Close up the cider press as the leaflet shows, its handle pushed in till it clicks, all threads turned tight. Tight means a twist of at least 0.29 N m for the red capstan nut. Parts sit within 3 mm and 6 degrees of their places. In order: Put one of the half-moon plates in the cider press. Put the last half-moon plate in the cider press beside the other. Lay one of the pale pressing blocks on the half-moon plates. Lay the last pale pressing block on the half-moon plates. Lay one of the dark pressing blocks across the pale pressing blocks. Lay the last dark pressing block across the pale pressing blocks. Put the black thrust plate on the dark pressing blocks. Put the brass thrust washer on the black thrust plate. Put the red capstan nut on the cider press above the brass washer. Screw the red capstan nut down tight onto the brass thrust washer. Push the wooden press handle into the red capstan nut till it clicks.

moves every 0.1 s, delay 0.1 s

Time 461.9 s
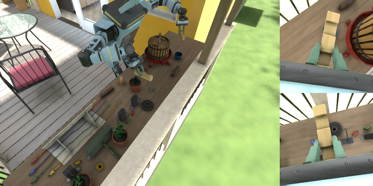C551 R503713467542586471443500418030e405678472 L609730640506586449400502491029e552678722

R500479500e501483503 L500480500e499481500
R500479500e501484503 L500480500e499482500
R500481501e501486504 L499481501e499485499
R500489500500500501500e502492504 L499488501501500501500e500490498
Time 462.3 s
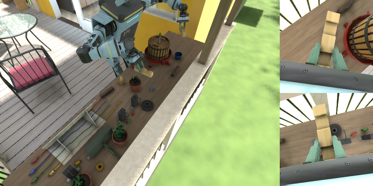C551 R503702467543586471443500418030e405669474 L609720640506586449400502491029e551667722

R500498500e502497505 L499497501501500502500e500495497
R500503500501501501500e501501503 L500502500e500500498
hold
R500501500
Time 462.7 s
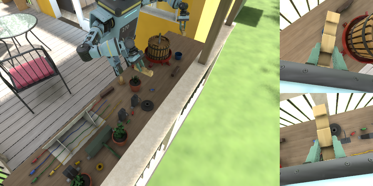C551 R503703467540587472443500418030e405668475 L609721640504587450400500491029e551666721

hold
hold
B499501498
B497505493
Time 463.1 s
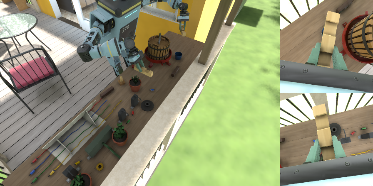C551 R503703467541587471442500418030e405669475 L609720640504587450400500491029e552667721

B494512485
B491519476
B488525468
B485529462
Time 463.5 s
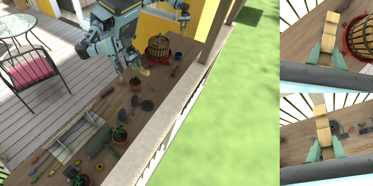C551 R496703471539587469438500422030e400669482 L611720638502587450400500496029e557667722

B484532458
B484534456
B483534455
B483534455
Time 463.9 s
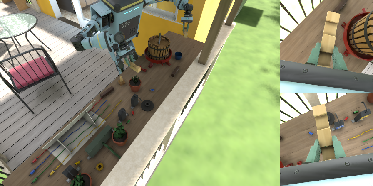C551 R480702483535587464428500430030e387669505 L616720633495587450400500509029e572667723

B485532458
B486529463
B488524468
B491518475
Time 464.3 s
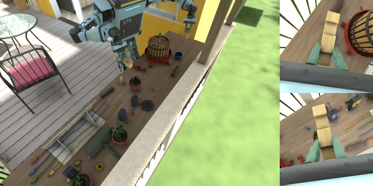C551 R466702497530587460420500441030e375669535 L621720627489586451403500523029e591667722

B494512483
B497506492
hold
hold
